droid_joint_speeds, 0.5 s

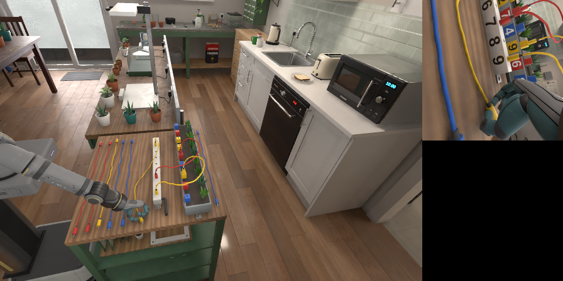R joints 54 63 31 83 -36 3 -40, 574 -268 802, 14 -38 -92, 94 34 0, 4, tips 15 26 90, 15 50 92, 5 37 62. Torso joints 564. Base. Camera 696 -763 1595, 22 75 -63, 97 -24 6

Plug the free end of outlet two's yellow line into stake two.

[0.00, 0.00, 0.00, 0.00, 0.00, 0.00, 0.00, 1.00, 0.003, 0.024, -0.014, 0.007, -0.023, -0.016, 0.000, 0.000, -0.006, 0.000, 0.000, 0.000, 0.000]
